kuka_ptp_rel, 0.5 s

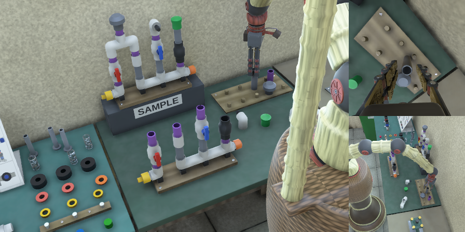R joints 12 62 10 67 -1 42 -63, 743 -148 115, -1 0 -100, 78 -62 0, 47. Torso joints 411. Base. Camera -493 565 1087, 73 -21 -65, -34 -94 -9

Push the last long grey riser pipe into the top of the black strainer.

PTP_REL {A1 0.00, A2 2.13, A3 0.29, A4 -1.52, A5 -0.01, A6 -0.82, A7 0.01}
GRIP(34.3)
